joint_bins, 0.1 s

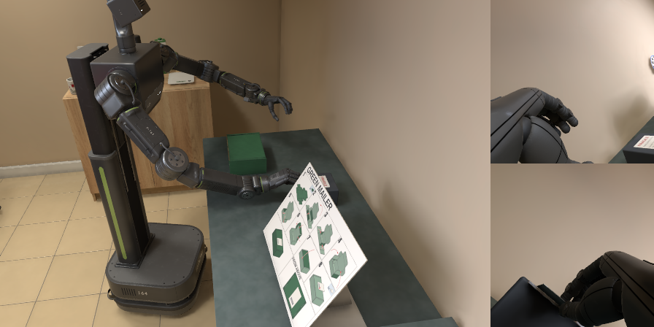R joints 41 23 -66 50 -103 -38 159, 705 -160 841, 86 18 -48, 47 10 88, 0, tips 12 36 105, 18 45 105, 3 46 105, -11 44 103, -23 42 92. L joints 48 49 -63 93 -33 0 118, 624 123 980, 44 -64 -63, -71 19 -68, 43, tips 13 -11 104, 17 -67 106, 3 -67 105, -10 -68 102, -23 -70 92. Torso joints 742. Base. Camera 682 -1346 1662, -13 84 -53, 99 13 -3

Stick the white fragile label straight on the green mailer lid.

128 130 130 132 130 130 125 0 128 128 128 128 128 128 128 128 128 128 128 128 128 128 128 144 136 109 131 130 134 131 108 128 126 128 128 130 128 128 130 128 128 130 128 128 130 128 128 128 128 128
